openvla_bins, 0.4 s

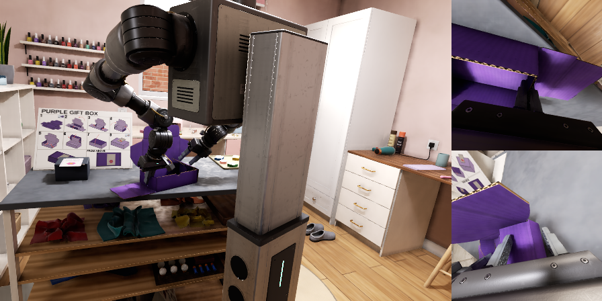R -190 47 1282, -73 62 30, 59 34 73, 62. L -326 123 1119, -37 80 47, -68 11 -72, 2. Base. Camera 1238, 9 -97 -23

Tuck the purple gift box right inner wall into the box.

127 128 128 128 128 128 144 128 128 128 128 128 128 0 128 128 128
